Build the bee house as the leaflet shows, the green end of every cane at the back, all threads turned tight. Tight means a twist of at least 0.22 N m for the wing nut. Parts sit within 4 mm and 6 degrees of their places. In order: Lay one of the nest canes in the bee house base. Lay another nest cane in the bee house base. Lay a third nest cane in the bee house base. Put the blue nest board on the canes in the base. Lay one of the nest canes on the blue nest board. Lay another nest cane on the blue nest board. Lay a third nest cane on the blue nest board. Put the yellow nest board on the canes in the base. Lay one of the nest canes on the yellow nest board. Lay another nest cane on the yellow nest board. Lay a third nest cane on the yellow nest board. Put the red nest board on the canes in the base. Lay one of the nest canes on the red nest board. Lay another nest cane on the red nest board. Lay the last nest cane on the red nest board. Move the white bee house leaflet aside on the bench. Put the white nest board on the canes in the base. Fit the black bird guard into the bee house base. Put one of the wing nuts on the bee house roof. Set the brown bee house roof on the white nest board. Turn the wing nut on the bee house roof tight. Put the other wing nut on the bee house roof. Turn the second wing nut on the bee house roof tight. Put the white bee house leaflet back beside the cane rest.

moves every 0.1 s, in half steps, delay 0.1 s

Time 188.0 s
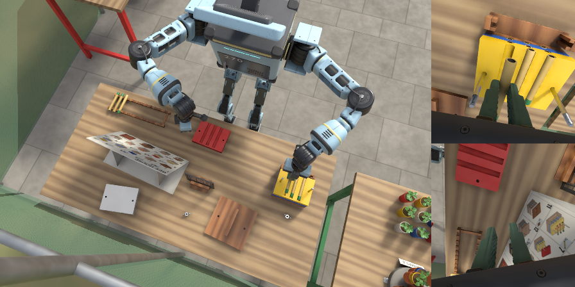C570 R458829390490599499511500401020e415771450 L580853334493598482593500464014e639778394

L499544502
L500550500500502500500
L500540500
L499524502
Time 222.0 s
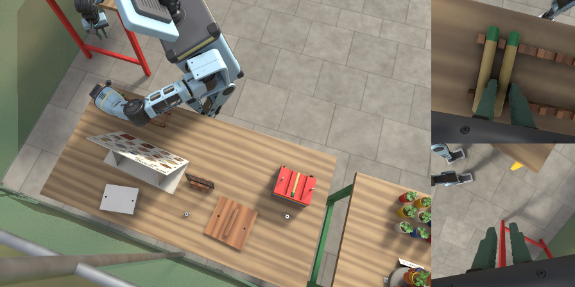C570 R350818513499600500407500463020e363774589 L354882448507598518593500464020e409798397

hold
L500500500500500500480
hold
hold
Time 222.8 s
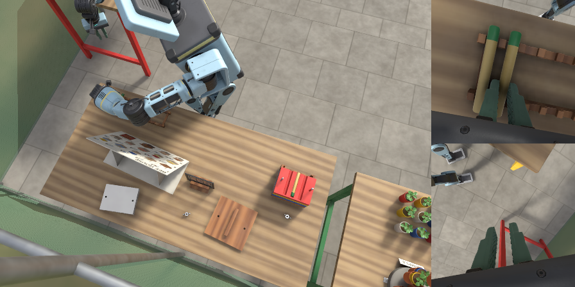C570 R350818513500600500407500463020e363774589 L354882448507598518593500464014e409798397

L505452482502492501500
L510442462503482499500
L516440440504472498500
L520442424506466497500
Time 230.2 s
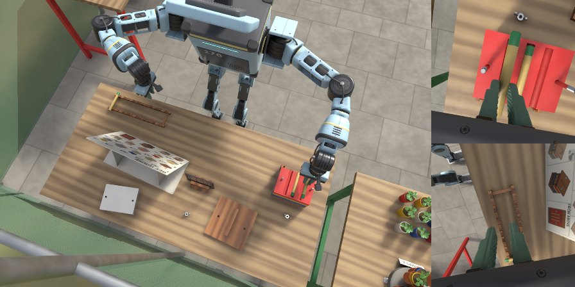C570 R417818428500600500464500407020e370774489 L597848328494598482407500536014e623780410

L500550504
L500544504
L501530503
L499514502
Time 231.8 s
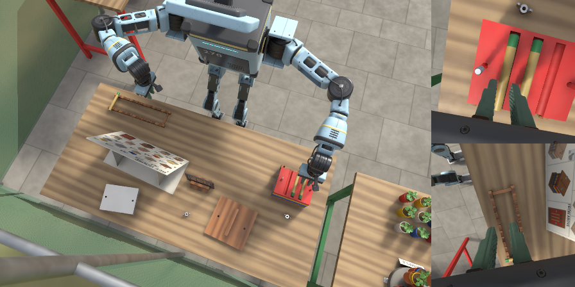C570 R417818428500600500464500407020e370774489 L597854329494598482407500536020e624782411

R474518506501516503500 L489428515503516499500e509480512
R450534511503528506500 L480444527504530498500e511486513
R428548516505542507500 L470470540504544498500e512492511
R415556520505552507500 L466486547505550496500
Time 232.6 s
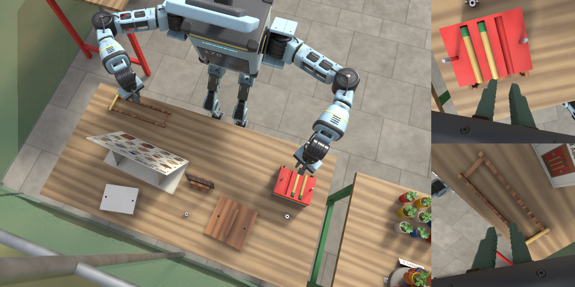C570 R392835434493599508422500437020e367782501 L587838343491599492437501578020e628777416

R415558520510554506500 L466494547504554493500
R416560521509552505500e498512511 L466492547501552494500
R416560521505552503500 L468492548501552494500
R416558521503552502500 L468492548501552494500
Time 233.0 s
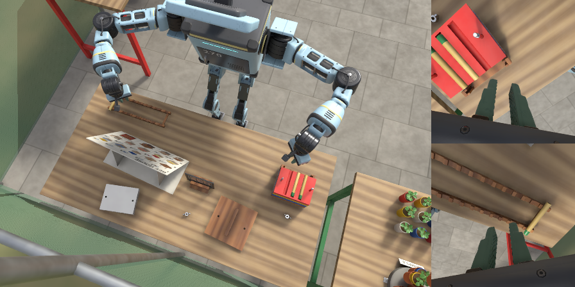C570 R373848438495598519404501474020e366786504 L579836354494600497473501596020e629777417

R418560522502552501500 L468492548501552494500
R422556520497550501500 L469492547501550494500e498490499
R427550518496548502500 L471494543500546496500e499490502
R442540517497538501500 L477494535499538497500
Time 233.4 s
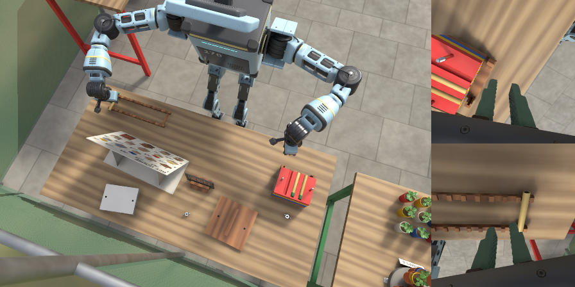C570 R355861443503598520401501514020e366790506 L572834364498600500513500599020e630776418

R459528511497526501500 L486496524499526497500
R478518506499514502500 L492500514501514498500
hold
hold
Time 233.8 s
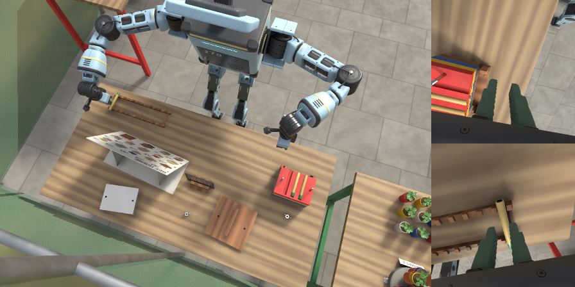C570 R345868446507598518406501535020e366792506 L568833370500600499534500594020e630776418

R500500500 L500500500500500500500
L500500500
R501506503
R504516509
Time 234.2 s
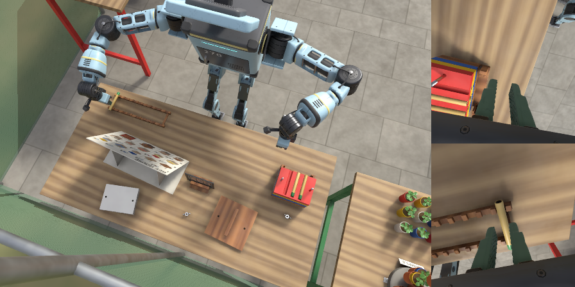C570 R345868445507598518406500535020e366792506 L568833370500600500534500594020e630775418

R507530516500502500500
R510546522
R509550521
R503540511
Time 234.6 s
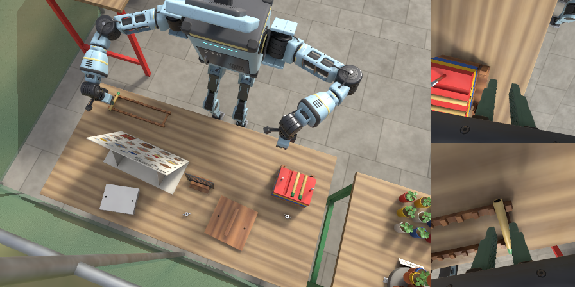C570 R346875449507598518407500536020e366794508 L568833370500600500534500594020e630775418

R501524503
R501510498
hold
hold
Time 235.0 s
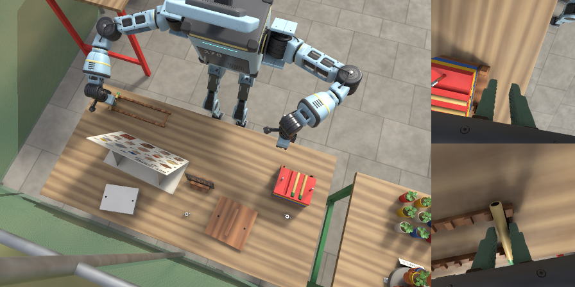C570 R347881450507598518407500536020e366796507 L568833370500600500534500594020e630775418

hold
R499500502500500500480
hold
R500500500
hold
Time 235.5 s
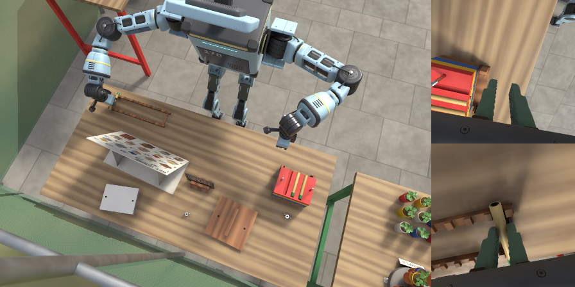C570 R347881450507598518407500536014e366796508 L568833370500600500534500594020e630775418

R500492500
R500480500
R508464493500496500500
R525452484500490500500
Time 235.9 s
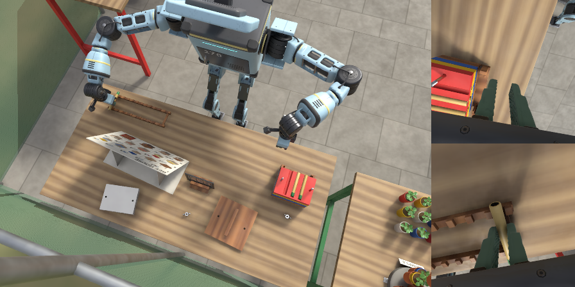C570 R347879450507598518407500536014e366795508 L568833370500600500534500594020e630776418

R546446471500482500500e499478497
R567452460498476499500e499478486
R578458453497472501500
R581462452497470501500
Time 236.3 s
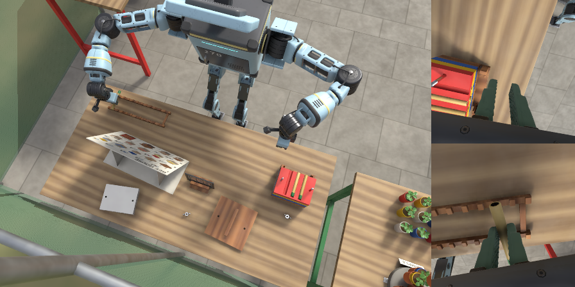C570 R356868444504598517403500523014e366791508 L568833370500600500534500594020e630776418

R581460452498468499500
R581464452498468499500
R582464450497470498500
R582462450496470500500
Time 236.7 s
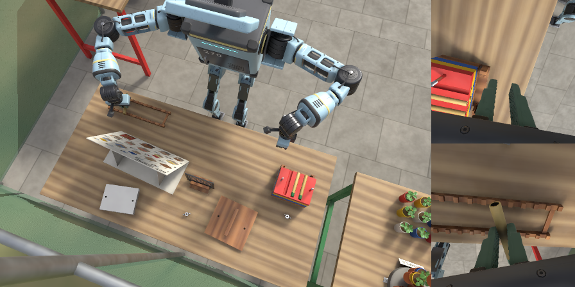C570 R374859434500599516400500499014e366789500 L568833370500600500534500594020e630776418

R582462453496468500500e514482448
R582462453497468498500
R577462454497470498500
R569466456497470498500
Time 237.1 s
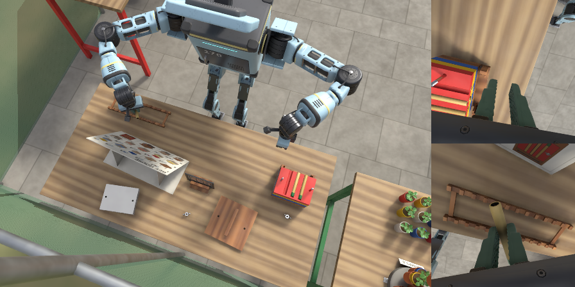C570 R393851423497599512403500475014e369786488 L568833370500600500534500594020e630775418

R554472462497474498500
R538482474498480499500
R520490486498488499500
R507496495
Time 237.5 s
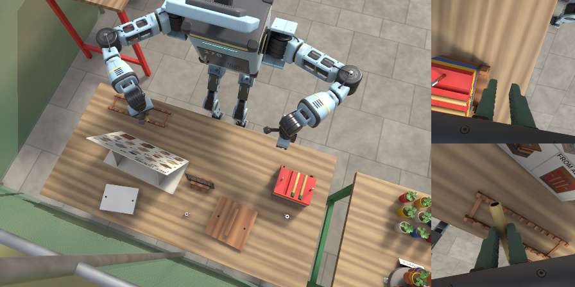C570 R405845415495599510410500457014e373784479 L568833370500600500534500594020e630776418

hold
hold
hold
B501500502
B503500508
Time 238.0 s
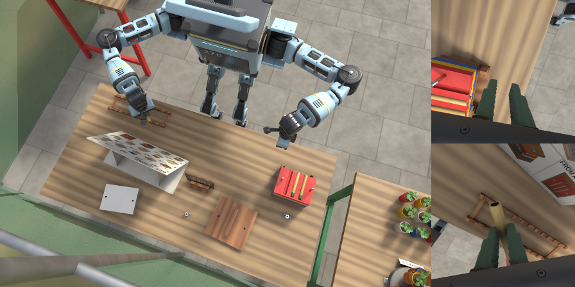C570 R406844414496599509411500455014e374784478 L568833370500600500534500594020e630776418

B505499518
B508498527
B512498536
B514498544
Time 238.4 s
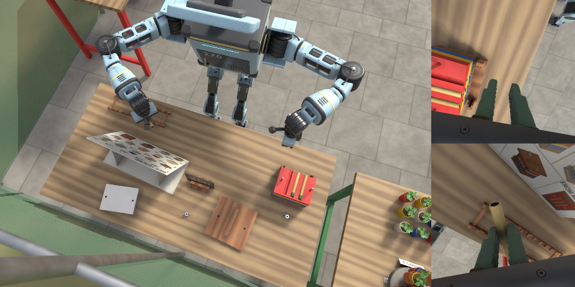C570 R411844406495599509414500450014e374784469 L575833372500600500528500596020e633776422

B516498552
B519497558
B521497564
B522497570
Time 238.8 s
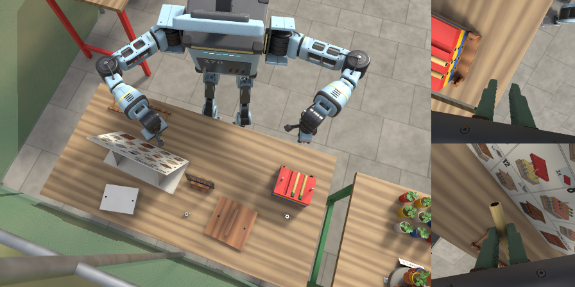C570 R427844380493599508425500434014e380784433 L595833378500600500509500600020e643776440

B523497574
B524497577
B525498578
B525498579
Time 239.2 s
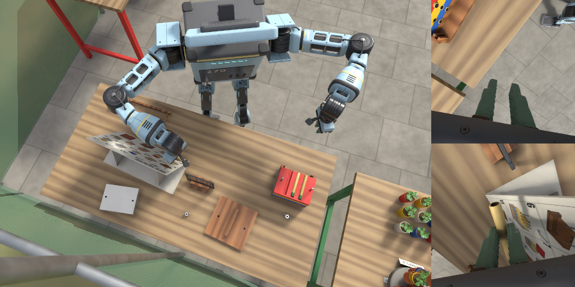C570 R454844354492599506442500418014e395784394 L618833392500600500486500599020e649776462

B525497579
B525497578
B524497576
B523497572
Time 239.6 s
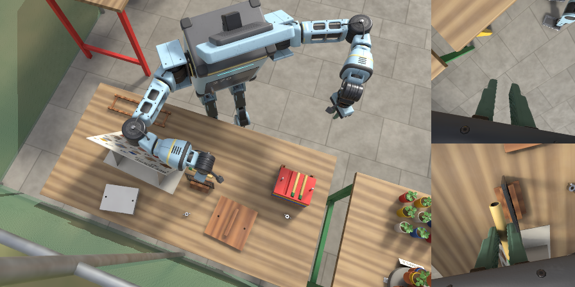C570 R487844334491599504464500407014e420784360 L637833410500600500462500593020e650776487

B521497567
B519498561
B517498555
B515498548
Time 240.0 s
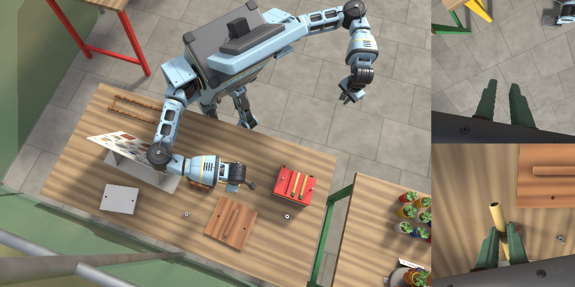C570 R513844325490599502480500402014e440784341 L648833426500600500447500585020e648776502

B513498541
B510498532
B507498523
B504499514
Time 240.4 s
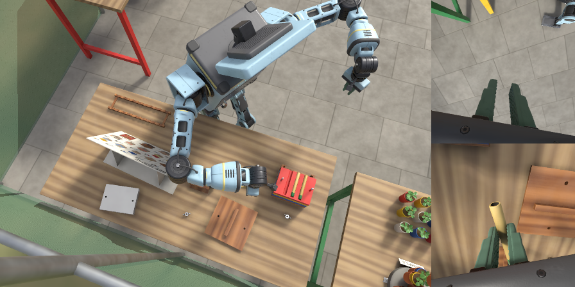C570 R531844322490599501492500400014e459784328 L653833438500600500437500578020e644776514

hold
hold
R502498501 B500500500
R511494504500494500500
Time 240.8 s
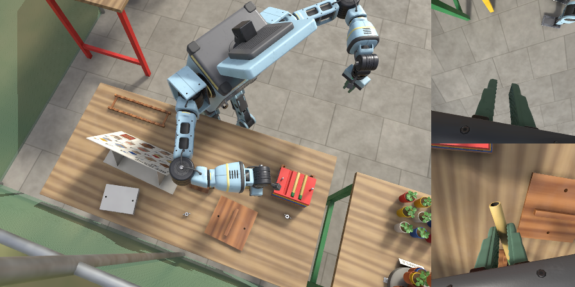C570 R534844322490599501493500400014e462784326 L654833440500600500436500577020e643776516

R525488509500484500500
R546480517500470500500
R563472522500458500500
R581468523499444502500
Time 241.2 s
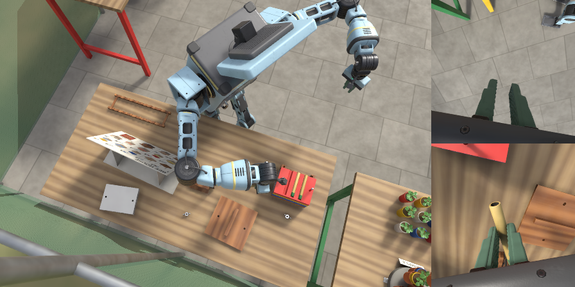C570 R543840325490599499515500401014e471782326 L654833440500600500436500577020e643775516

R588470523498432503500
R594480522497424505500
R595492520497422505500
R595504520495422504500e590494528
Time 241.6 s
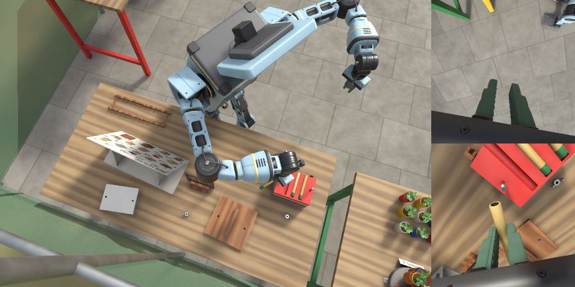C570 R563835330489599491565500424014e492780330 L654833440500600500436500577020e643775516

R590516520494424503500e582498531
R572532516494438503500
R548550509496458502500
R523546504498480499500
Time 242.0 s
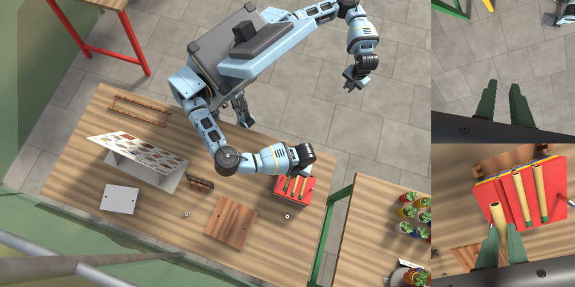C570 R580842334492598483592501461014e507782335 L654833440500600500436500577020e643775516

R506534501500494500500
R499518502
hold
hold
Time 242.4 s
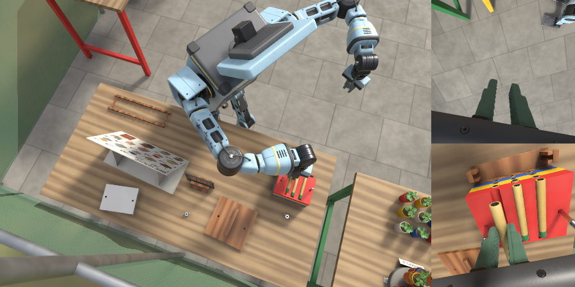C570 R580847334493598482593500464014e508784336 L654833440500600500436500577020e643775516

hold
R500510500
R500522500
R499536502
R499542502
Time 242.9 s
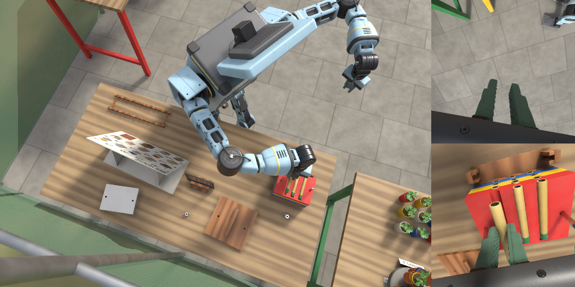C570 R580849334493598482593501464014e508786336 L654833440500600500436500577020e643775516

R500538500
R500526500
R500514500
hold
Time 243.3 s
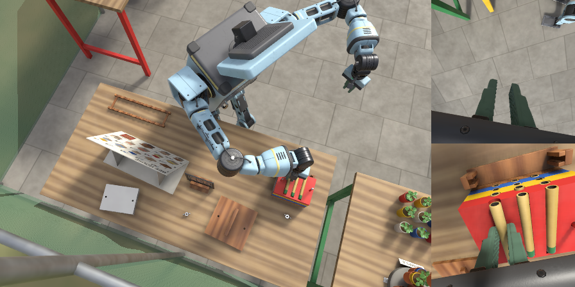C570 R580857335493598483593501464014e508790336 L654833440500600500436500577020e643775516

hold
R499500502500500500510
R499500502500500500506
R500500500
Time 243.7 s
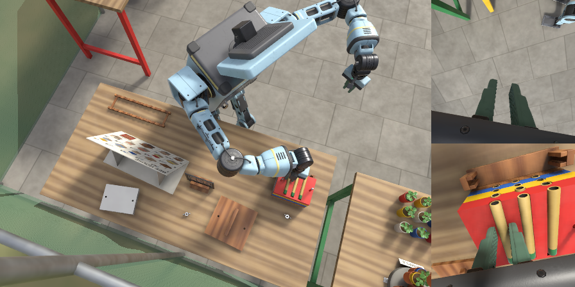C570 R580857335493598482593500464024e508790336 L654833440500600500436500577020e643775516

hold
R500498500
R500486500
R501470498
R501452498
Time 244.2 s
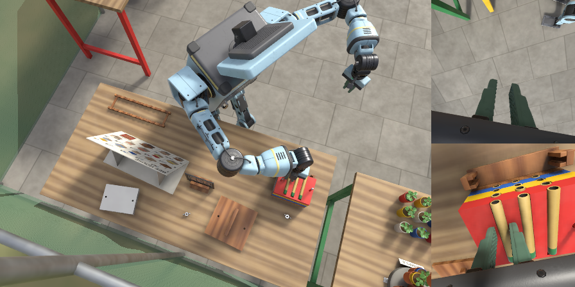C570 R580855335493598482593500464020e508788336 L654833440500600500436500577020e643775516

R499436502
R496422502502504501500
R494410506508510502500
R486404513517522507500
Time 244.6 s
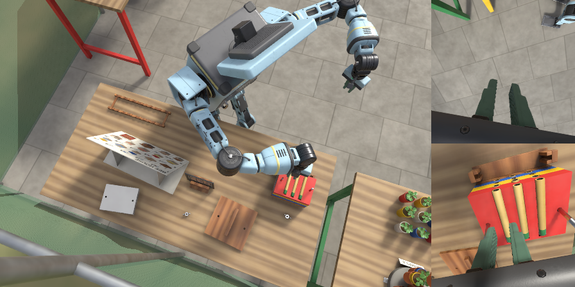C570 R580840335492598484592501462020e507780336 L654833440500600500436500577020e643775516

R478402518526532510500
R477410519532536512500e499462506
R478422518533534510500e499460506
R483444513528528507500e495470504
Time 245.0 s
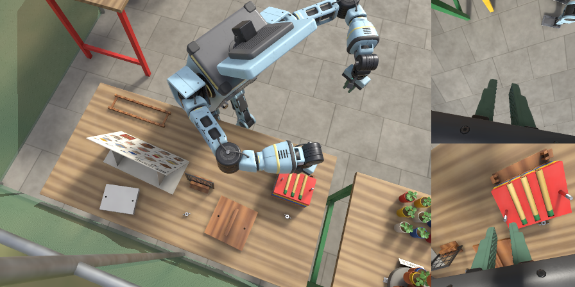C570 R576822338485599504582515445020e507774336 L654833440500600500436500577020e643775516

R489468507520520505500e495482501
R495490504511510502500e496492500
hold
R500498500500500500500
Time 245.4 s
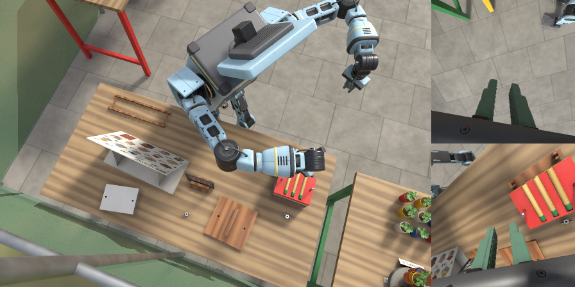C570 R573814340483596522572527437020e506769337 L654833440500600500436500577020e643776516

hold
hold
B500498495
B499495487
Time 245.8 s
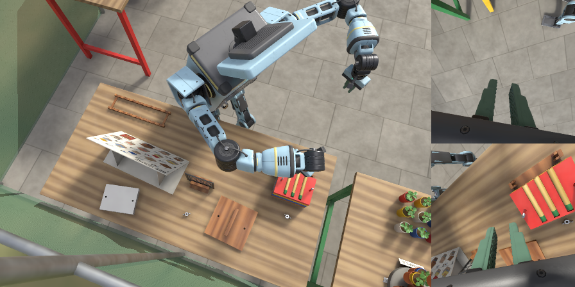C570 R573813340483596522572527437020e505769337 L654833439500600500436500577020e643775516

B497492477
B496489468
B495486459
B494483452
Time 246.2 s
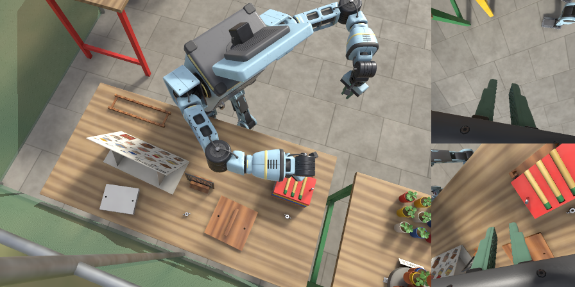C570 R560813334485596523567527431020e489769336 L648833427500600500443500582020e644775501

B494481445
B493479438
B492477432
B491475428
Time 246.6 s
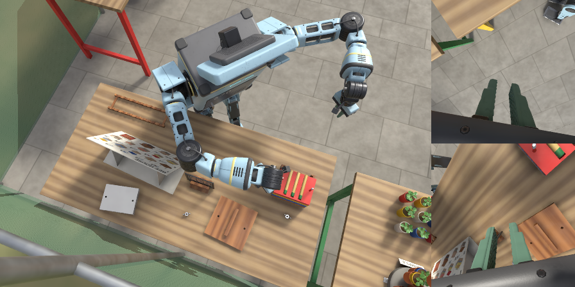C570 R533813325488596525556527422020e467769338 L634833403500600500456500590020e642775480

B490474424
B490473422
B490473421
B490473421
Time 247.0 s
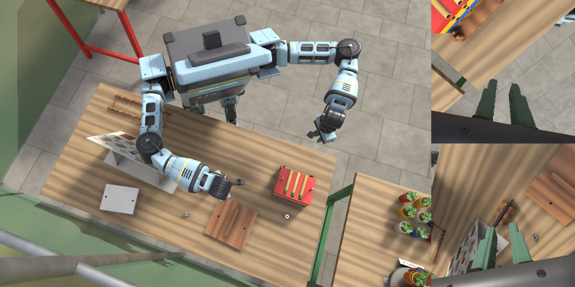C570 R490813320495596527536527411020e429769347 L607833373500600500477500597020e632775446

B490473421
B490474423
B491475427
B492476432
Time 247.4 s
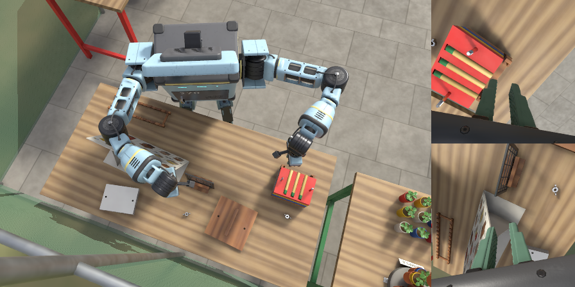C570 R440814327502596528511527404020e385769372 L567833346500600500505500600020e608775406

B492478437
B493481443
B494483450
B495485458
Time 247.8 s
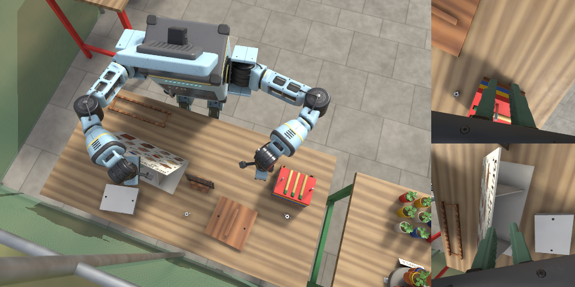C570 R411814338507596527495527404020e367769388 L539833335500600500521500598020e593775391

B496488466
B497491475
B499495484
B500498493
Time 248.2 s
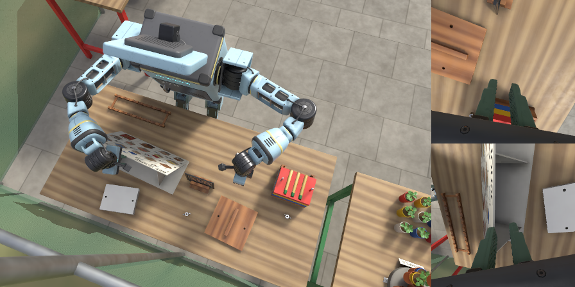C570 R393813347510596526484527405020e355769403 L520833331500600500532500595020e580775380

hold
hold
hold
hold
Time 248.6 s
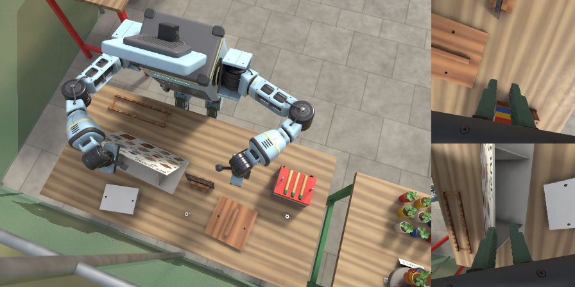C570 R392813348510596526483527405020e354769404 L518833330500600500533500594020e579775379

hold
hold
R501498503503506495536
R500498507508514491500
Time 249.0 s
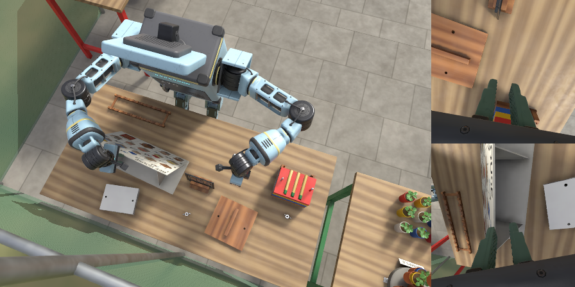C570 R392813348510596526483528405020e354769404 L518833330500600500533500594020e579775379

R504506509513524482500
R511510513515532474500
R514500520513534469500
R514486524512532468500
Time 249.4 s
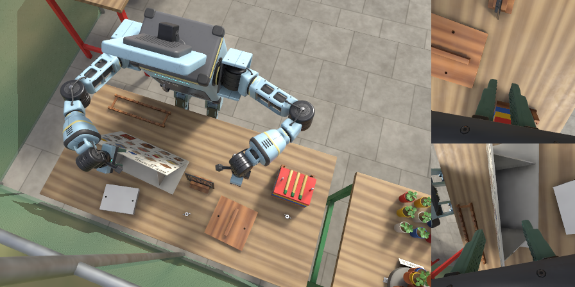C570 R393814350527591531472538412056e350773405 L518833330500600500533500594020e579775379

R510484522508526474500
R507488516504518484500
R505494507502508492500
hold
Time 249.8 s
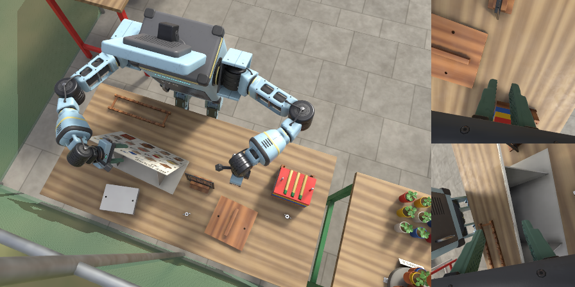C570 R395812355549582529463549421056e342777411 L518833330500600500533500594020e579775379

hold
hold
R500510500
R502522501
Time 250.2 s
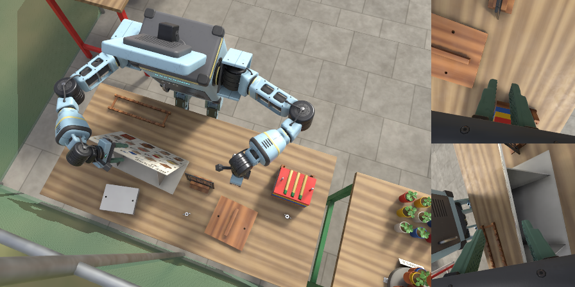C570 R395812355551581528463550422056e341778412 L518833330500600500533500594020e579775379

R503536502
R503546502
R503546502
R503540502
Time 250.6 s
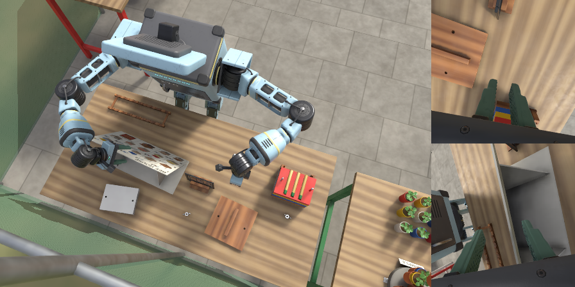C570 R396820355551581529463550422056e341781412 L518833330500600500533500594020e579775379

R503534502
R503526502
R502514501
hold
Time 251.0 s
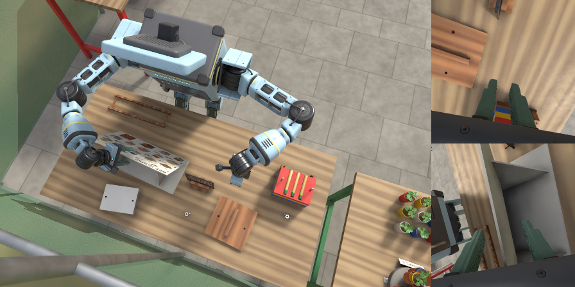C570 R397827356551581528463550422056e340785412 L518833330500600500533500594020e579775379

hold
R500500500500500500460
R500500500500500500460
R500500500500500500460
R500498500500500500461
